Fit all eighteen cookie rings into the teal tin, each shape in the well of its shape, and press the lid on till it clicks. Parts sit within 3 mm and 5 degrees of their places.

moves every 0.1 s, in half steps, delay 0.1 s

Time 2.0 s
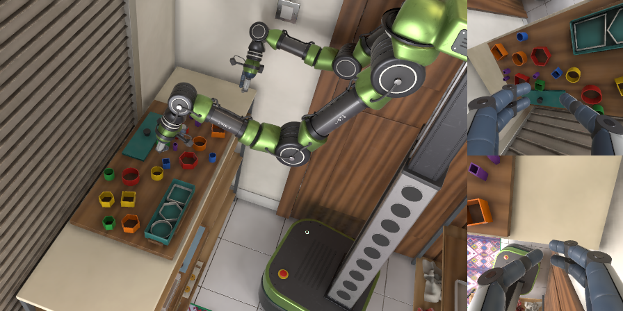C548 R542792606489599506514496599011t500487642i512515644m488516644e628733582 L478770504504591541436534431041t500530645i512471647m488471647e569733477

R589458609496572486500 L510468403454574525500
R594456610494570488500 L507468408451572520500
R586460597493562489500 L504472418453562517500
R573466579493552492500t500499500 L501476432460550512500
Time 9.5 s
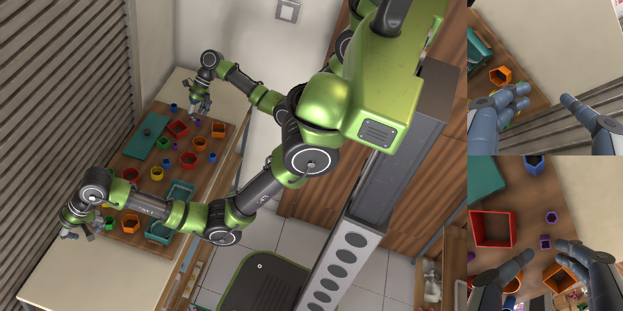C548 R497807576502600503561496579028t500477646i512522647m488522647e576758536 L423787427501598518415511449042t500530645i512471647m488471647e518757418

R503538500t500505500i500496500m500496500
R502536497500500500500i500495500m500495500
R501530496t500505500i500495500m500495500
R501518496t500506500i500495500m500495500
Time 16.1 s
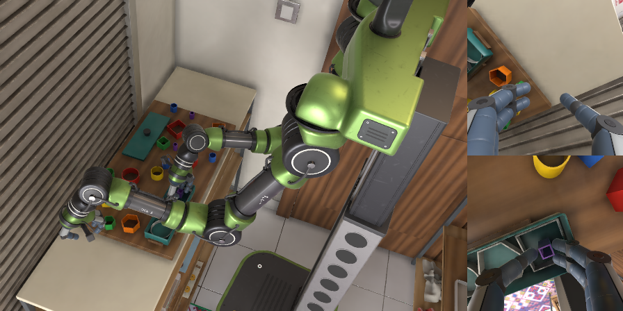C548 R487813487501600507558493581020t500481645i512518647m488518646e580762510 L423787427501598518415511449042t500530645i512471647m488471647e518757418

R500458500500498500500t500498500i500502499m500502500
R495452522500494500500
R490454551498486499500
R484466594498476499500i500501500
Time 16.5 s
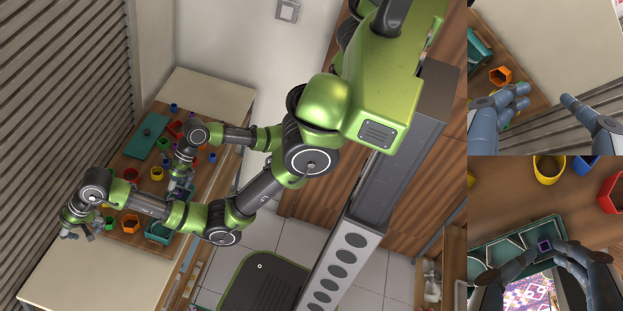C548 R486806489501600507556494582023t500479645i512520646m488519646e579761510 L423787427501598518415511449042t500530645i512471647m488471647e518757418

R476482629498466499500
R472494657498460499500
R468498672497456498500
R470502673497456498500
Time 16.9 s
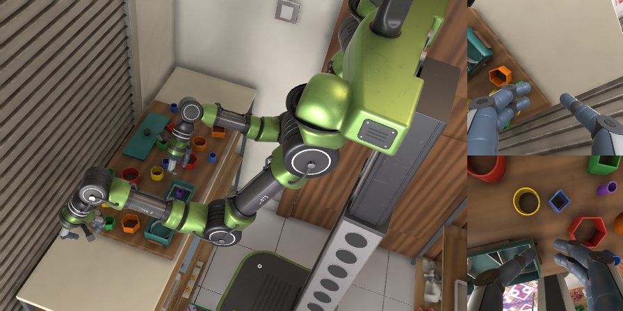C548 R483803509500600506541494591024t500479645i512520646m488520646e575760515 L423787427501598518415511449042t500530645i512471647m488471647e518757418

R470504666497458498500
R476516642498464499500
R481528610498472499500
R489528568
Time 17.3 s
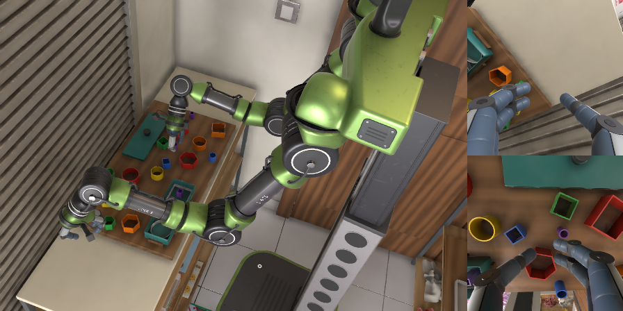C548 R478804535500600504520496598024t500479645i512520646m488520646e565756524 L423787427501598518415511449042t500530645i512471647m488471647e518757418

R495518532501492498500
hold
hold
hold
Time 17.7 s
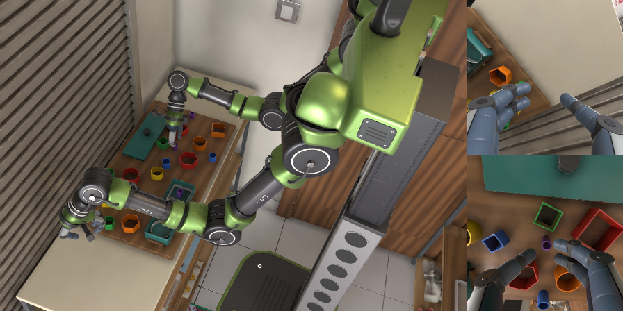C548 R477807541501600504514496599024t500479645i512520646m488520646e561753528 L423787427501598518415511449042t500530645i512471647m488471647e518757418

hold
R501510498
R502520501
R503532500
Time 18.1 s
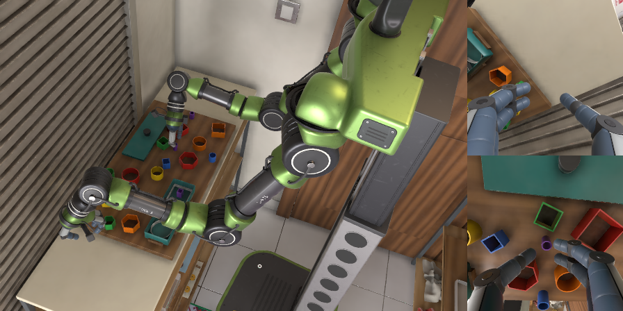C548 R477807541501600504514496599024t500479645i512520646m488520646e561753528 L423787427501598518415511449042t500530645i512471647m488471647e518757418

R503536500t500504500i500497500m500497500
R501534498502500501500t500505500i500496500m500496500
R501528498t500505500m500496500
R500518497t500505500i500496500m500496500
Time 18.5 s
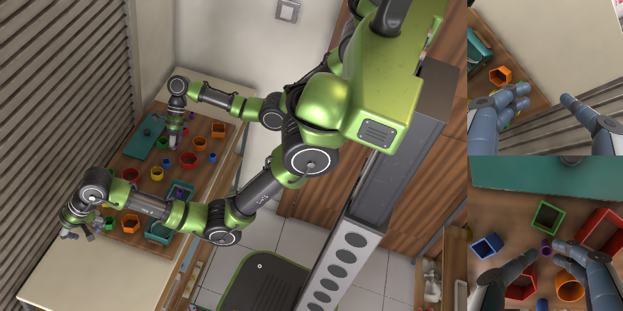C548 R478813542501600504514496599018t500482645i512518646m488517646e561753528 L423787427501598518415511449042t500530645i512471647m488471647e518757418

Rt500505500i500496500m500496500
Rt500505500i500496500m500496500
Rt500501500i500496500m500496500
Rt500502499i500499500m500499500
Rt500505498i500498499m500497499
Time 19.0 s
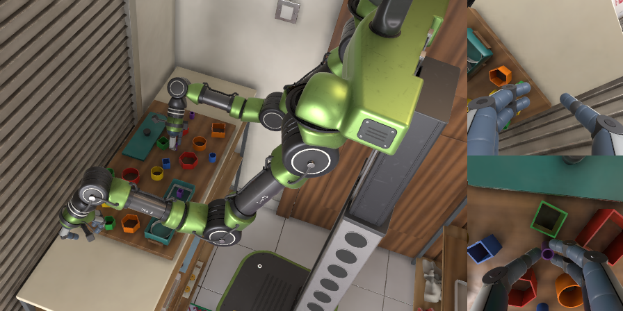C548 R477814542500600505514495599010t500487646i512514647m488514647e561753528 L423787427501598518415511449042t500530645i512471647m488471647e518757418

Rt500509497i500496498m500495498
Rt500509496i500494497m500494497
R501496498i500493497m500493497
R501484498t500508497i500493498
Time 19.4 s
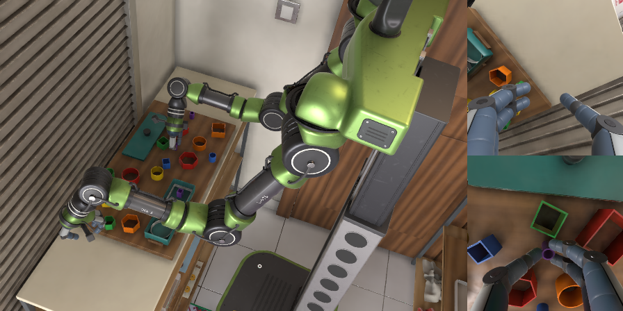C548 R477814542500600505514495599008t500488645i512514646m488513647e561753528 L423787427501598518415511449042t500530645i512471647m488471647e518757418

R501468498
R502452497
R500442484500498500500
R500438462500492500500
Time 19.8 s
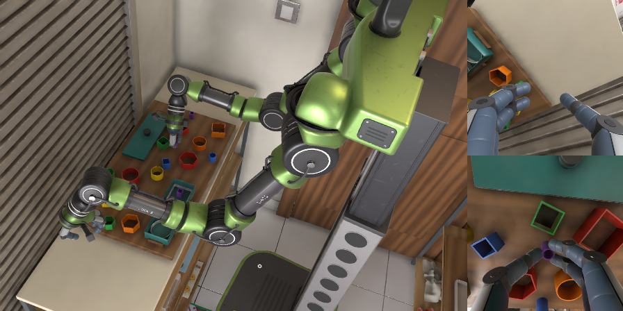C548 R478810542500600505514496599008t500488645i512513646m488513646e561754528 L423787427501598518415511449042t500530645i512471647m488471647e518757418

R499446428500486500500
R498462391500478500500
R499480361498474499500
R498492342498470499500
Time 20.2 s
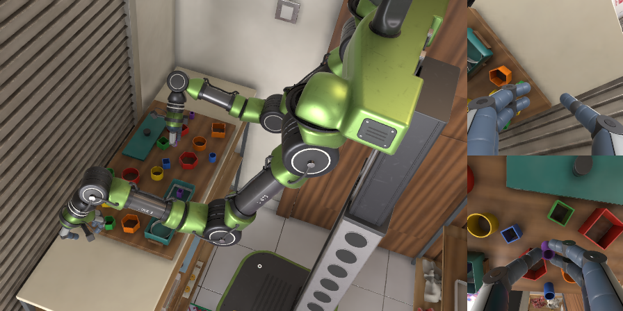C548 R477801533500600505508496600008t500488645i512513646m488513646e561754525 L423787427501598518415511449042t500530645i512471647m488471647e518757418

R498498332498468499500
R498500329500468500500
R496500328499468502500
R498502327497468500500
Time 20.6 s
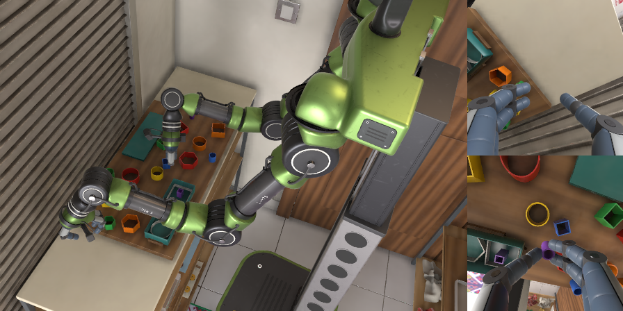C548 R477800508500600504491496600008t500488645i512513646m488513646e560754517 L423787427501598518415511449042t500530645i512471647m488471647e518757418

R498502327497466500500
R499502328497466500500
R498502329497468500500
R498502335497470500500
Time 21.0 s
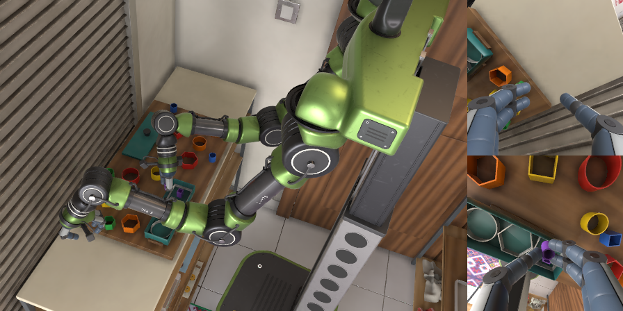C548 R476800481499600504473496596008t500488645i512513646m488513646e556751507 L423787427501598518415511449042t500530645i512471647m488471647e518757418

R498510352498472499500
R499522379500476500500
R499528415500484500500
R500522452
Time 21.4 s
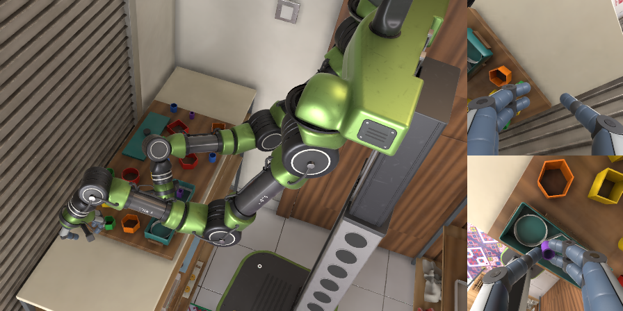C548 R475801457499600503458497591008t500488645i512513646m488513646e549744496 L423787427501598518415511449042t500530645i512471647m488471647e518757418

R499512476
hold
hold
R500504497499500502500
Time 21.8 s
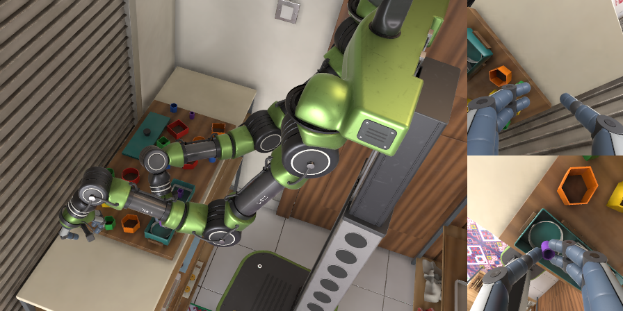C548 R475804451498600503455497589008t500488645i512513646m488513646e548742493 L423787427501598518415511449042t500530645i512471647m488471647e518757418

hold
hold
hold
hold
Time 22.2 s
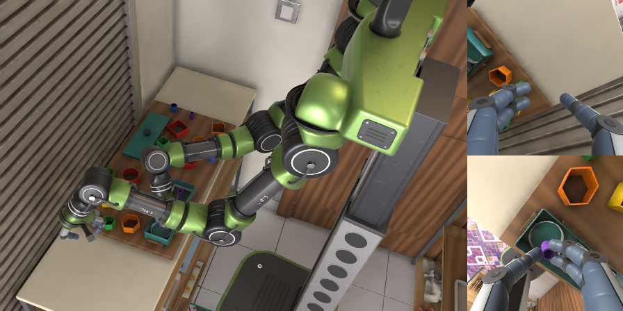C548 R475804451498600502455497589008t500488645i512513646m488513646e548743493 L423787427501598518415511449042t500530645i512471647m488471647e518757418

hold
R497504498
R495504496
hold
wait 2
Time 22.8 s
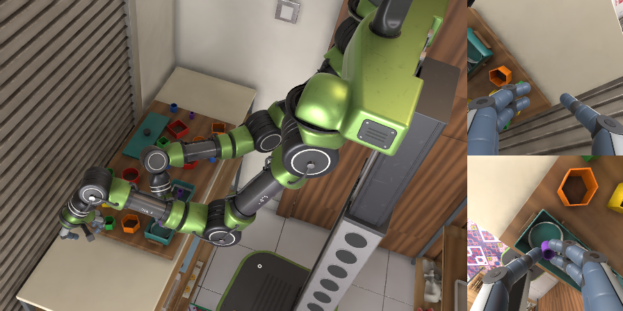C548 R475804451498600502455497589008t500488645i512513646m488513646e548742493 L423787427501598518415511449042t500530645i512471647m488471647e518757418

hold
R499508494503500502500
R498514493508500503500
R498524493508500503500
R498534496
R498540496503500502500
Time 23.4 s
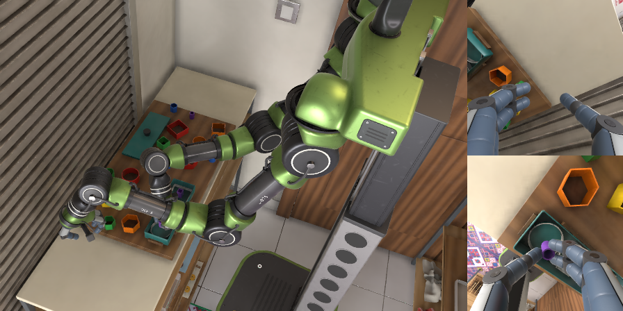C548 R475805451497600505455494589008t500488645i512513646m488513646e548742492 L423787427501598518415511449042t500530645i512471647m488471647e518757418

R498542496
R498536496
R500530497t500505498i500494498m500494498
R500520497t500502499i500498499m500498499
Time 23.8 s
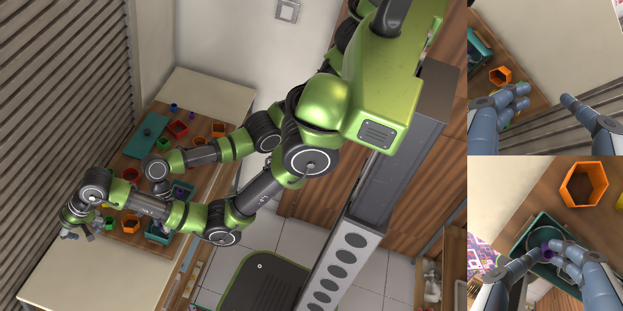C548 R475811451496600506455493589008t500488645i512513646m488513646e547742492 L423787427501598518415511449042t500530645i512471647m488471647e518757418

Rt500499500i500501500m500501500
Rt500498500i500502500m500502500
Rt500497500i500503500m500503500
R498504496i500503500m500503500
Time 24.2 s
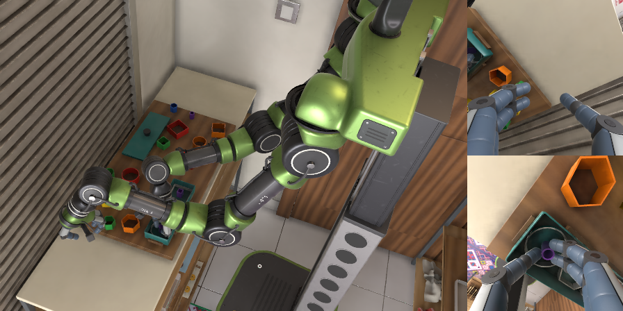C548 R475813451495600506455493589011t500487645i512515647m488515647e547742492 L423787427501598518415511449042t500530645i512471647m488471647e518757418

hold
Rt500498500i500501500m500501500
Rt500498500
Rt500498500
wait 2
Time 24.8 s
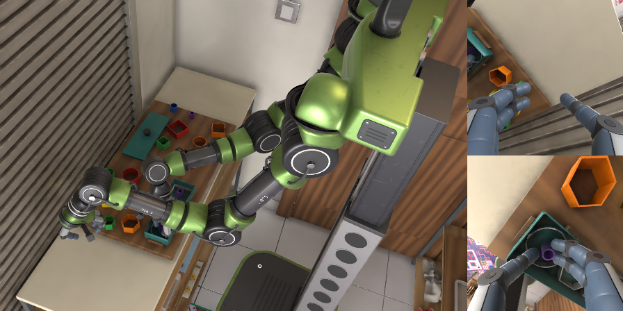C548 R475813451495600506455493589018t500482645i512517647m488517647e547741492 L423787427501598518415511449042t500530645i512471647m488471647e518757418

R500494497
R500484497
R500470497
R500458500t500495500i500504500m500504500
R508452519500504500500t500492500i500507500m500507500
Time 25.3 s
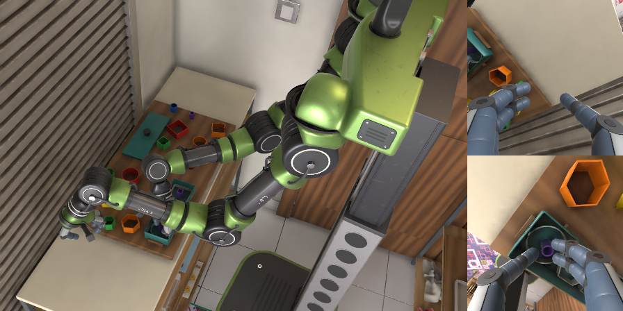C548 R475810451495600506455493589018t500482645i512518647m488517647e548742492 L423787427501598518415511449042t500530645i512471647m488471647e518757418

R518454542498512499500m500507500
R536468577498520499500
R549484605498528499500i500502500
R561496628498534499500
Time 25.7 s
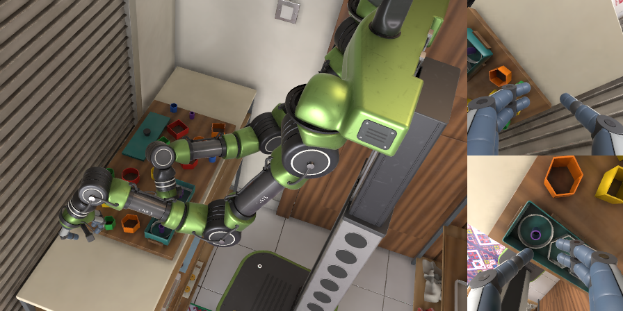C548 R478803458496600505461494592033t500474645i512524647m488524647e552747496 L423787427502598518415511449042t500530645i512471647m488471647e518757418

R566500642498538499500
R569502647500540497500
R571502649500540497500
R571502649500540497500
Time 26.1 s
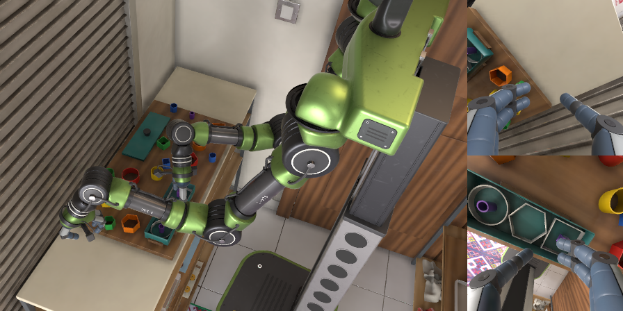C548 R488803481497600504481495598033t500474645i512525647m488525647e567757507 L423787428501598518415511449042t500530645i512471647m488471647e518757418

R570502650500540497500
R570502650500540497500
R571504649500540497500
R569506645500540497500
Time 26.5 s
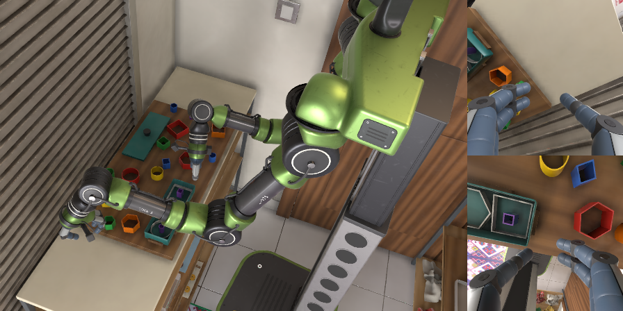C548 R500803505499600503502497600033t500474645i512525647m488525647e582762515 L423787427501598518415511449042t500530645i512471647m488471647e518757418

R565508636501538498500
R554520615500532500500
R543530591500524500500
R528528555501516498500
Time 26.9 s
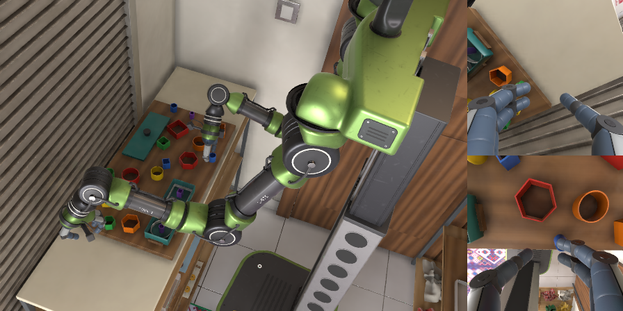C548 R510804526500600502522498598033t500474645i512525647m488525647e593764518 L423787427501598518415511449042t500530645i512471647m488471647e518757418

hold
hold
hold
hold
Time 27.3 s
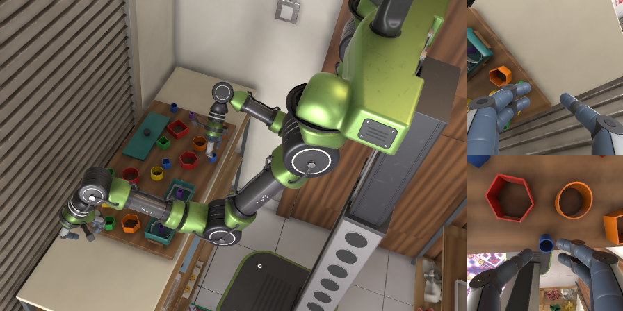C548 R512807531501600503527497596033t500474645i512525647m488525647e596765518 L423787427501598518415511449042t500530645i512471647m488471647e518757418

hold
hold
R501500498
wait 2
R502510497
R504520498500500503500
R504532498
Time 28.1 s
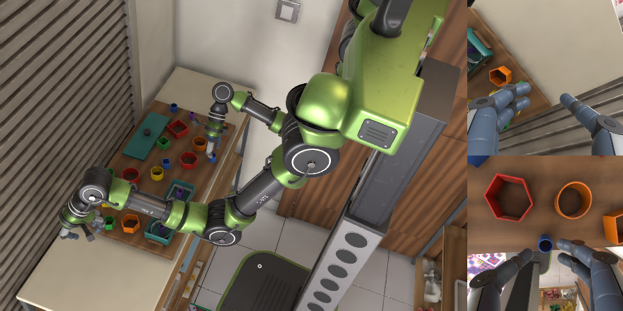C548 R513807532501600503527497596033t500474645i512525647m488525647e596765518 L423787427501598518415511449042t500530645i512471647m488471647e518757418

R502536497t500504500i500496500m500496500
R500534497t500505500i500495500m500495500
R500528497t500505500i500495500m500495500
R500518497t500505500i500495500m500495500
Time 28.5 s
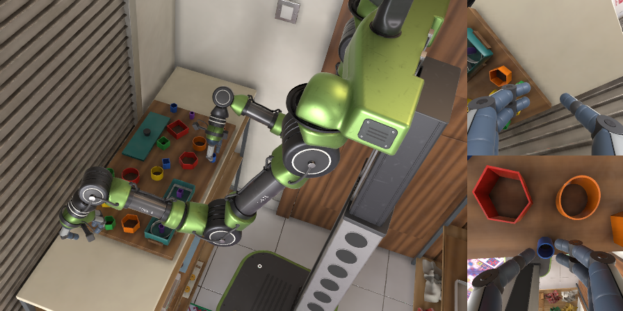C548 R513812532500600503527497596026t500478645i512521647m488521647e598765517 L423787427501598518415511449042t500530645i512471647m488471647e518757418

Rt500505500i500495500m500495500
Rt500505500i500495500m500495500
Rt500501500i500499500m500499500
Rt500503499i500497499m500497499
Rt500507497i500495498m500495498
Rt500509496i500493497m500493497
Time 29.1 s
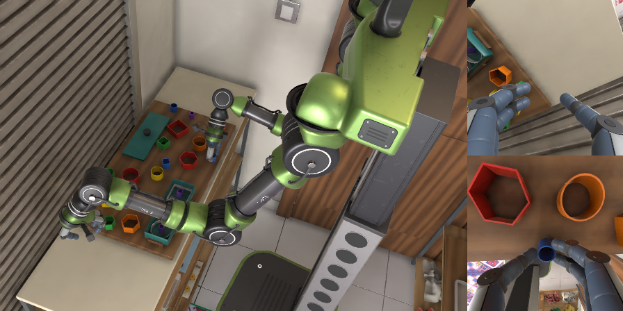C548 R513814532500600503527497596019t500482646i512518647m488518647e598765517 L423787427501598518415511449042t500530645i512471647m488471647e518757418

Rt500508497
R500494497t500508497i500493498m500493498
R501484496
R500468497
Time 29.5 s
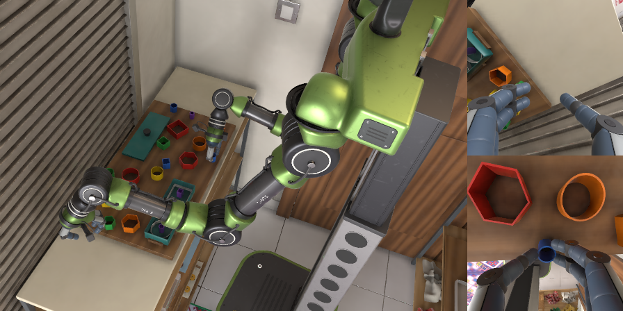C548 R513814532500600503527497596017t500483645i512517646m488517646e598765517 L423787427501598518415511449042t500530645i512471647m488471647e518757418

R500452497
R496442486501498498500
R486438466501494498500
R471448434501488498500
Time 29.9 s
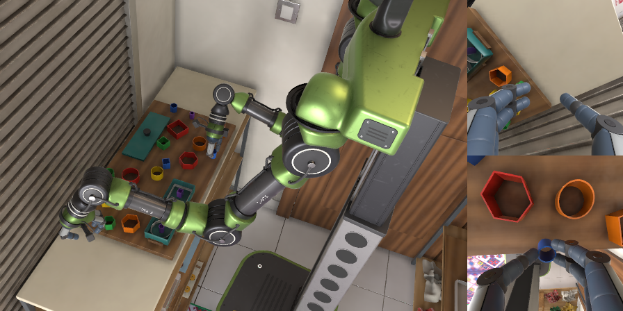C548 R513807531500600503527497596017t500483645i512517647m488518647e597765517 L423787427501598518415511449042t500530645i512471647m488471647e518757418

R456464401500484500500
R443482375500480500500
R436492359500476500500
R433498350500474500500
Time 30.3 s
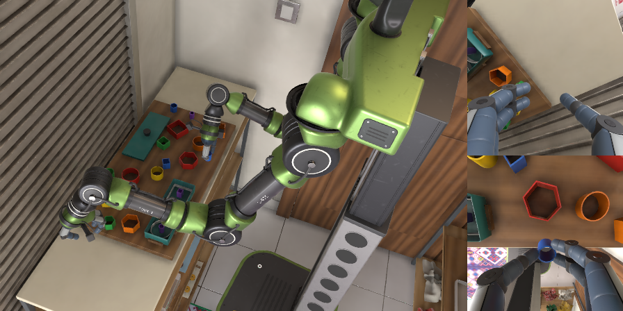C548 R507800519500600504520496598017t500483645i512517647m488518647e592764517 L423787427501598518415511449042t500530645i512471647m488471647e518757418

R431500346498474499500
R430502344497474500500
R430504344497474500500
R430504344499474502500
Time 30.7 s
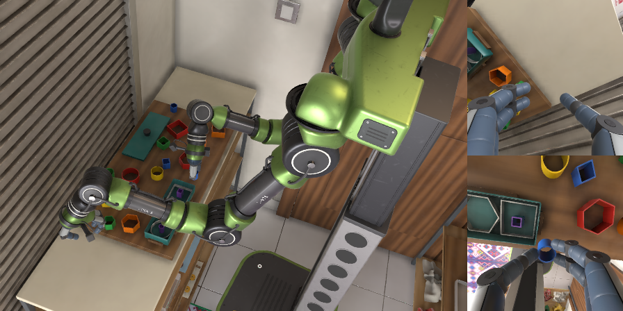C548 R496800496500600504506496600017t500483645i512517647m488518647e579762513 L423787427501598518415511449042t500530645i512471647m488471647e518757418

R430502344499474502500
R431502346499474502500
R433504350499476502500
R441512366499478502500
